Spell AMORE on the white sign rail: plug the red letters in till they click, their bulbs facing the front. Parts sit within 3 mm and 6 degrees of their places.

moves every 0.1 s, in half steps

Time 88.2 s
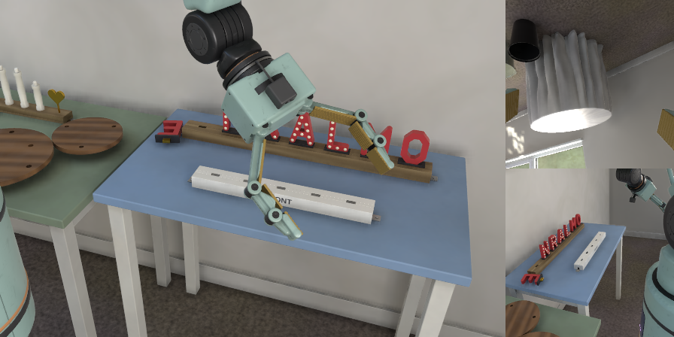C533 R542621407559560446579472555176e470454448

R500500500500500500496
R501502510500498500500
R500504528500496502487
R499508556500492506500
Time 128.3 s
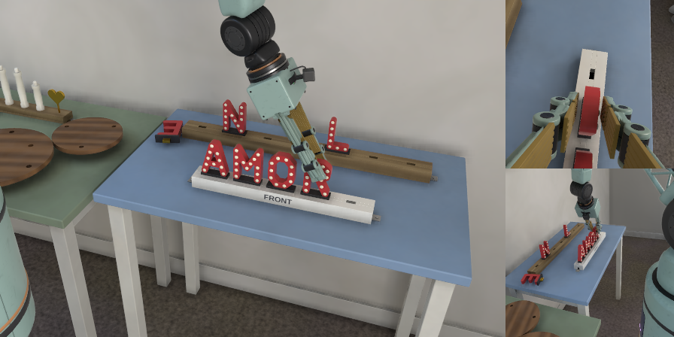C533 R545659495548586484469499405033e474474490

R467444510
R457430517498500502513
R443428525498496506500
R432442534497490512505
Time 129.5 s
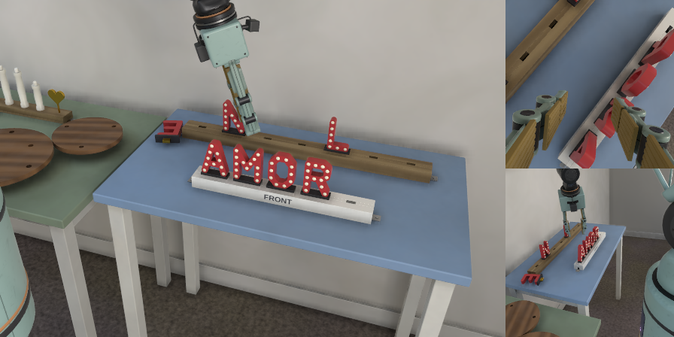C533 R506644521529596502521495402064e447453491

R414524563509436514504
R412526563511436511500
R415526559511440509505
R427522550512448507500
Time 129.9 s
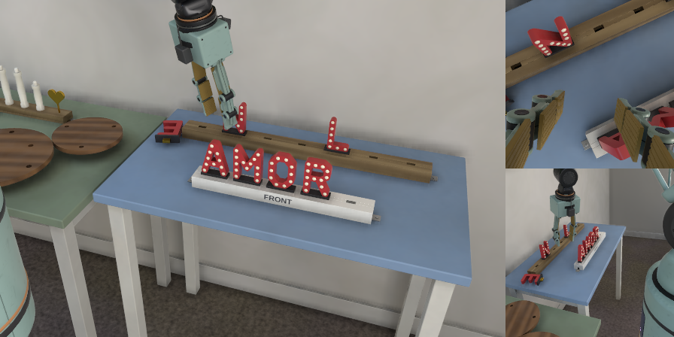C533 R486648536516597517566502425074e445454495

R436520544512454505500
R438518544514456503505
R433520550514456501500
R433518550516456499504
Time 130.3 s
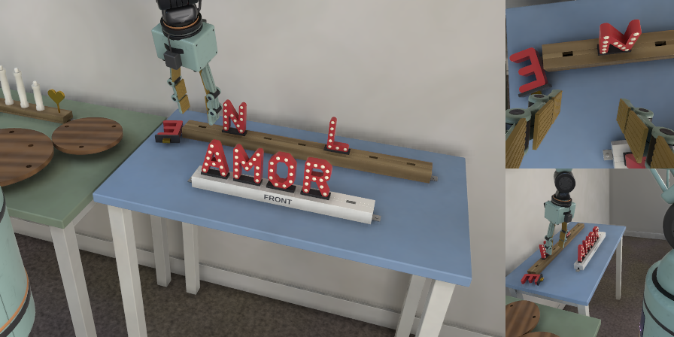C533 R473651546508595529587508451080e444456500

R433520550516460497500
R437520550516464495503
R437524550516466491500
R439532546513470487500
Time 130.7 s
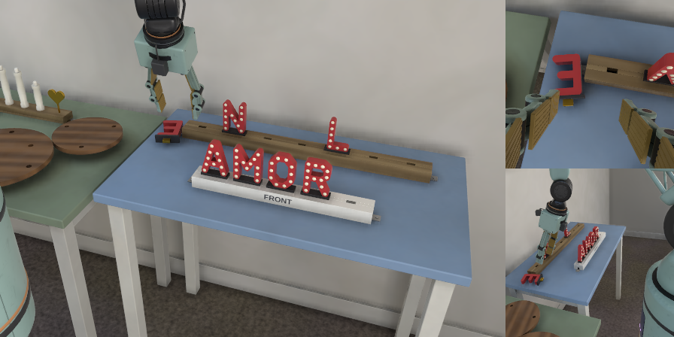C533 R459655557504592539597506477086e443461509

R450544539509476485500
R462552528505482486500
R477552517505488490500
R488544509504494496503
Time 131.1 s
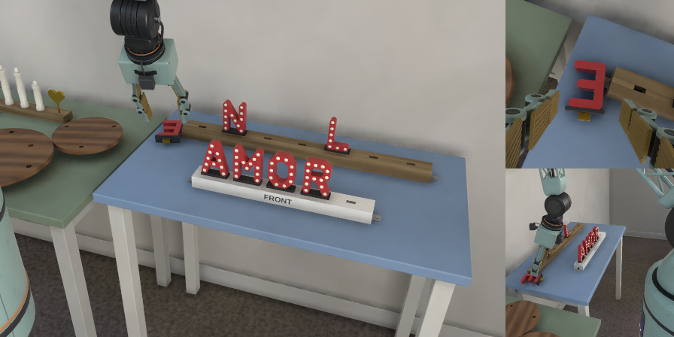C533 R451665564508590544600496491086e442471523

R496528502
hold
hold
hold
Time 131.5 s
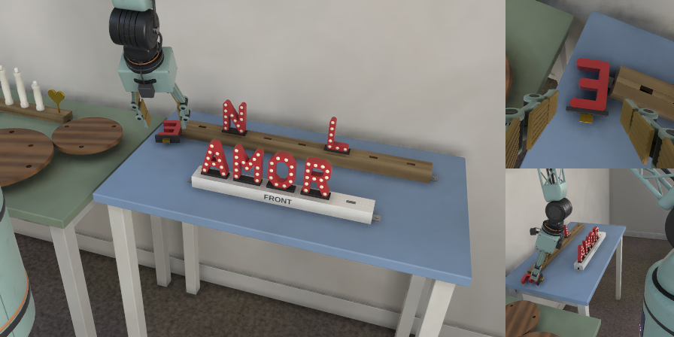C533 R450668564507589545600496492089e443475525

hold
hold
R500512500
R500526500
R500540500
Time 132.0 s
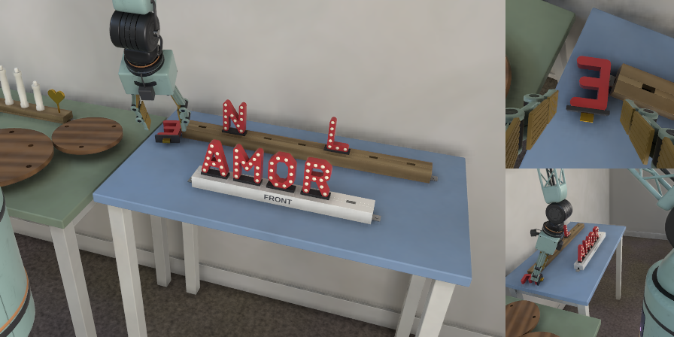C533 R450671564507589544600496492089e445477527

R500542500
R500538500
R500528500
R500516498
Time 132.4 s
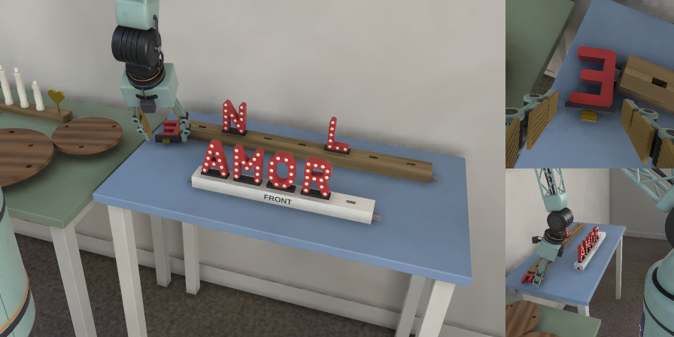C533 R450678564507589545600496492089e449486532

hold
hold
hold
R500500500500500500460
R500500500500500500460
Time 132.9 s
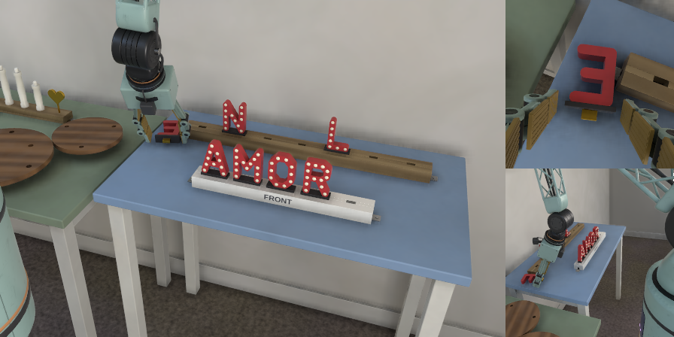C533 R450680564507589545600496492089e449486532

R500500500500500500460
R500500502500500500460
R500500500500500500460
R500500500500500500490
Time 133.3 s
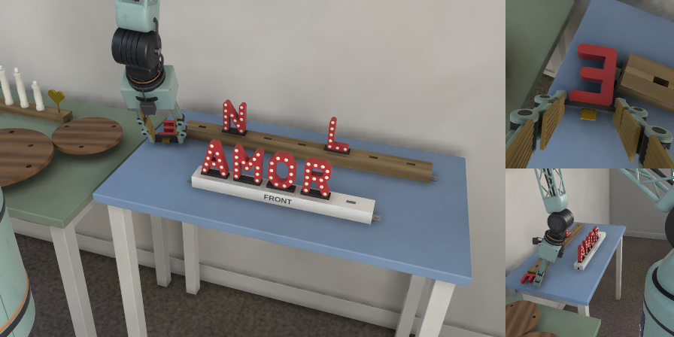C533 R450680564507589545600496492067e449486532

R500500500500500500490
R500500500500500500490
hold
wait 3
R502490494500496500500
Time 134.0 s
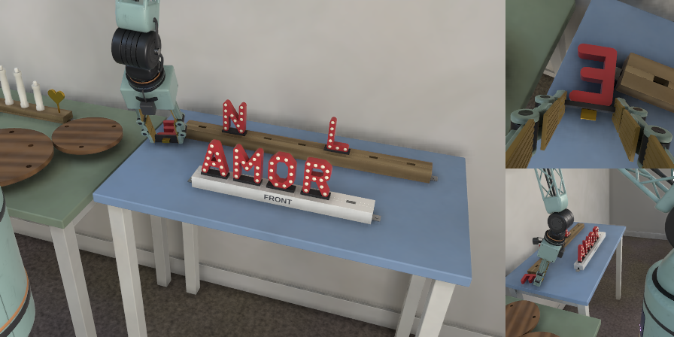C533 R450680564507589545600496492066e449486532

R503480482500488500500
R506476458498476500500
R510482437498464502500
R511490421498454504500
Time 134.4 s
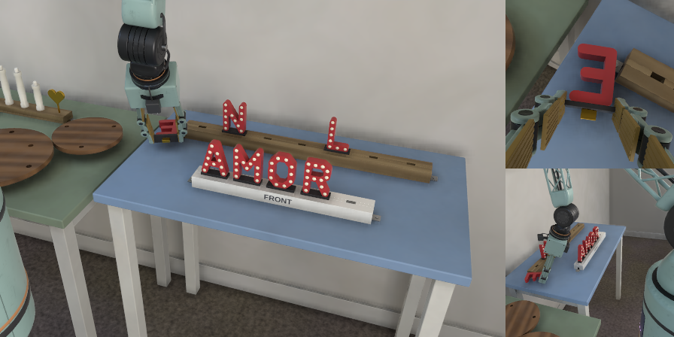C533 R451675556501590544600495508066e455482523

R513496413498448504500
R511500411496448504500
R511502413496452504500
R511502419494454502500
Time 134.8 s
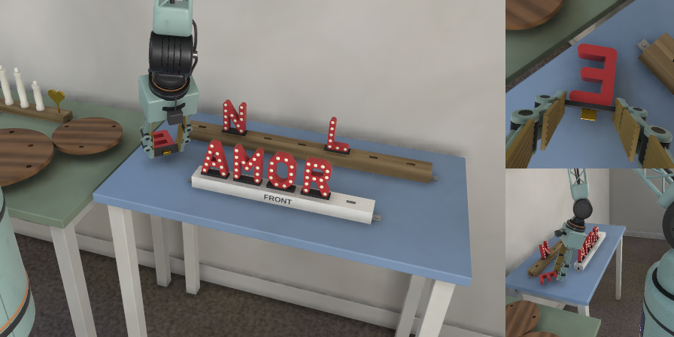C533 R454675538483590541590497543066e470481506

R510502423494456502500
R510502427494456500500
R512506425496456500500
R510508431496460500500
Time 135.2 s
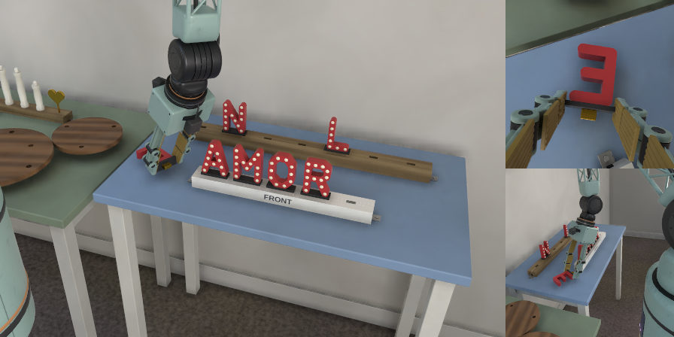C533 R456675522471590532571498570066e478481494

R509512441496468502500
R504516458494476500500
R502522472496484500500
R501520484496490500500
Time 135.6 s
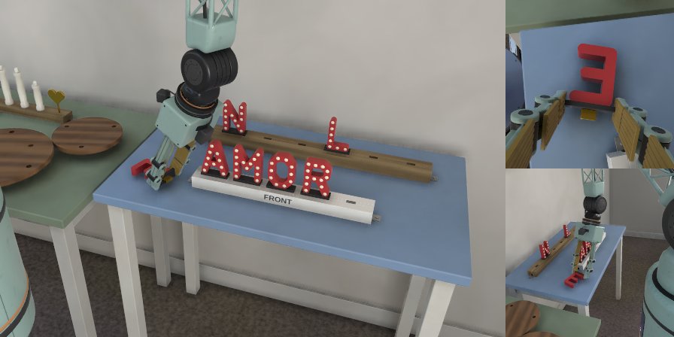C533 R457678513466591525558500581066e483484490

R502512492
hold
hold
R500502500500500500523
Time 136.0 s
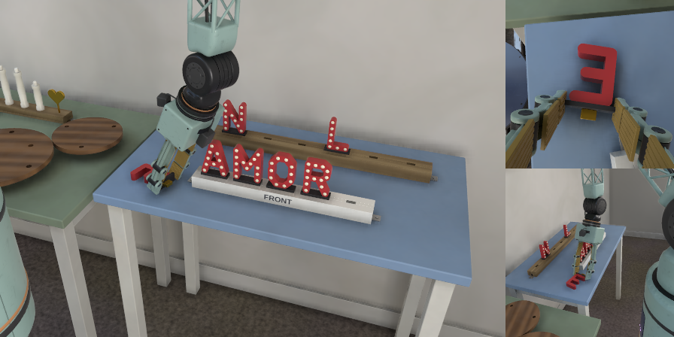C533 R457680511465591523556501583066e484485491

hold
hold
hold
hold
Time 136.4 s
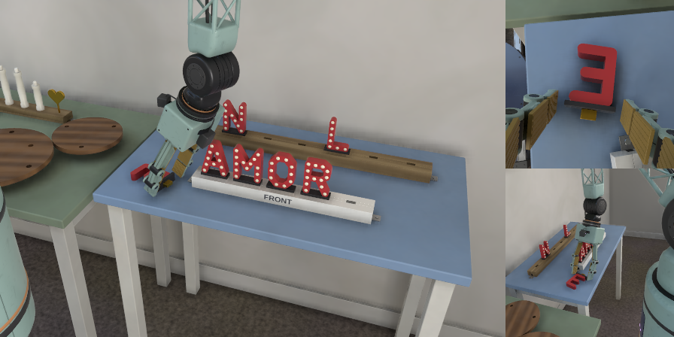C533 R457680511465591523556501583090e484485490

hold
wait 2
R492496504489500491500
R484494509481502481500
R479492515475500475500
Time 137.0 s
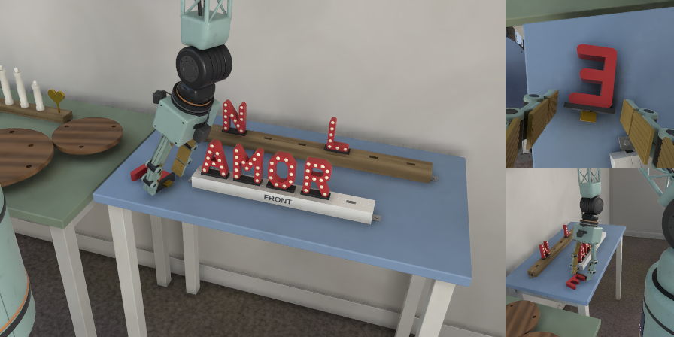C533 R456679512470594517556502583090e478482496

R481494513472496474500
R479492515472494472500
R477492513474494469500
R479494513478494467500
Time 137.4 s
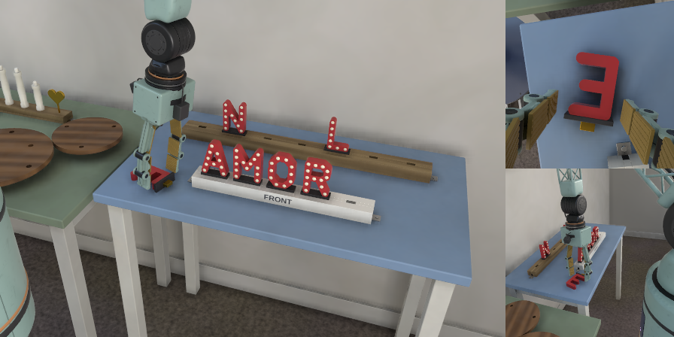C533 R452678515489599499555507583090e458476513

R477496513478494467500
R477498511478494467500
R477500511480494467500
R479502511480494467500
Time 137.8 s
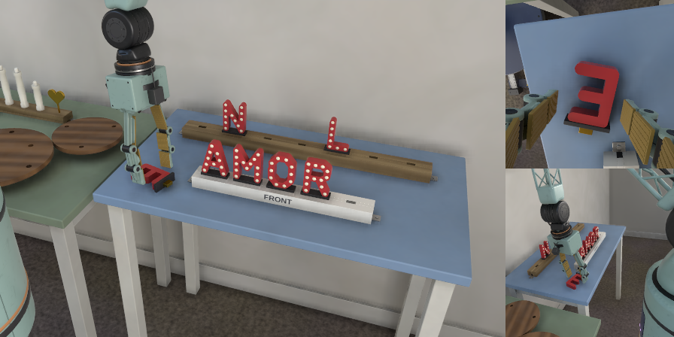C533 R448677518510599486554507584090e437476531

R481504513480494465500
R481506513480496465500
R479508513480496465500
R479508513480498463500
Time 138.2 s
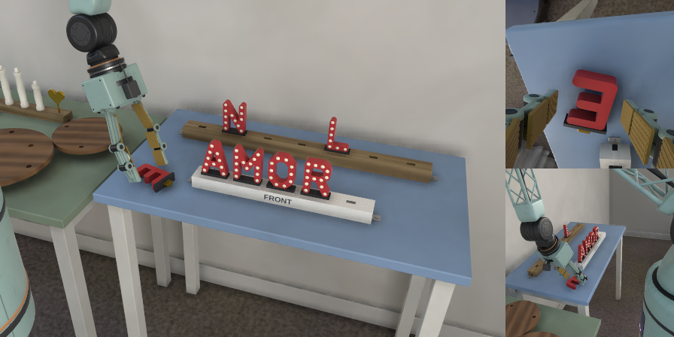C533 R444678520533591474552505585090e415484549

R479510515480500461500
R477510515480500459500
R479510513480502459500
R481510511482504463500
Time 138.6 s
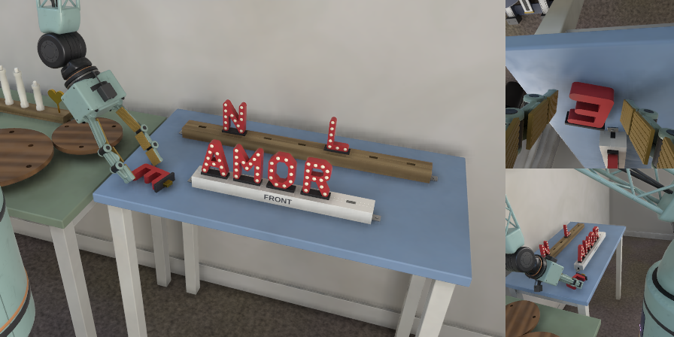C533 R439680524558571461554502584090e392502567

R484508509488504473500
R492504504495502486500
hold
hold
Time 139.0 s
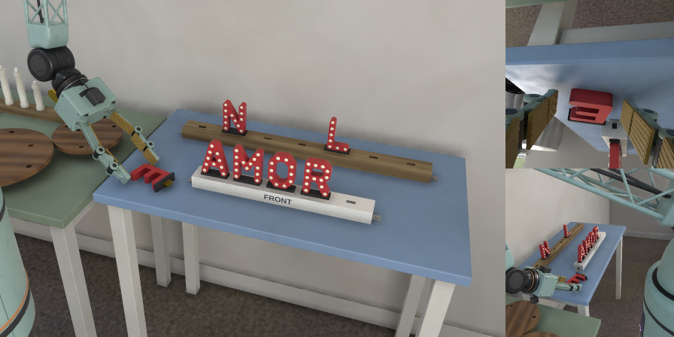C533 R437680525566561456556500583090e383511573

hold
R500500500500500500460
R500500500500500500460
R500500500500500500460
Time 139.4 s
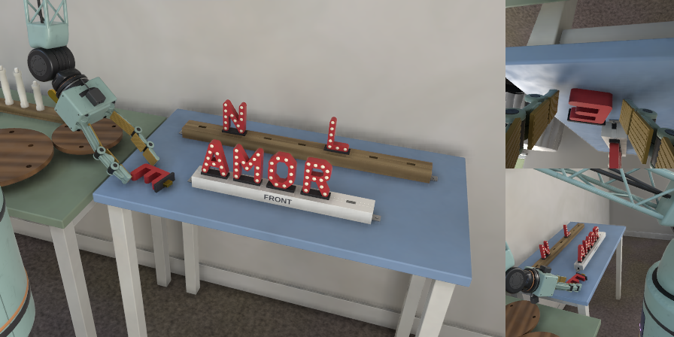C533 R437680525566561456556500583082e383511573

R500500500500500500460
R500500500500500500460
R500500500500500500460
R500500500500500502490
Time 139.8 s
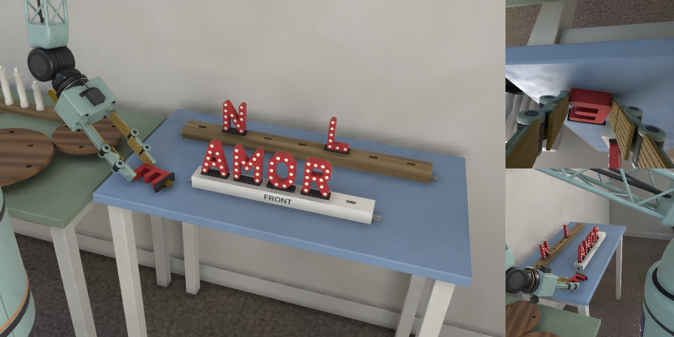C533 R437680525566561456556500583057e383511573

R500500500500500500490
R500502500500500500490
hold
hold
hold
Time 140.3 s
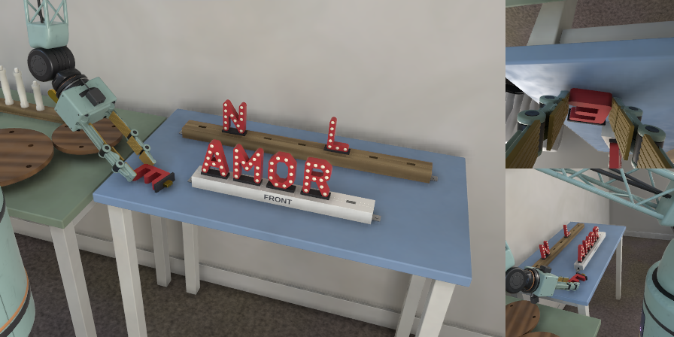C533 R437680525566561456556500583057e383511573

hold
R500482500
R502460500502504498500
R516432497513518489500
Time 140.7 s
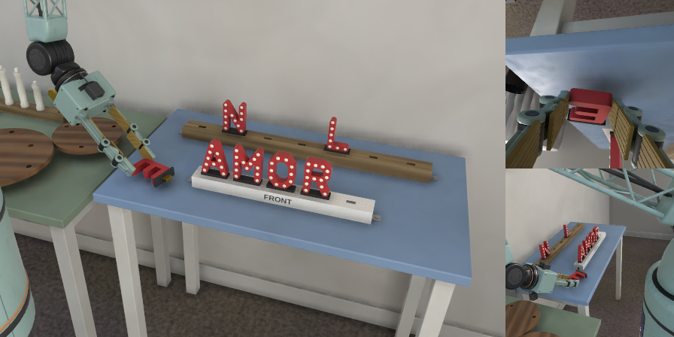C533 R437675525565561456558497581057e383507571

R532420496525536477500
R546424493536552466500
R552438495544564457500
R554452493543568453500
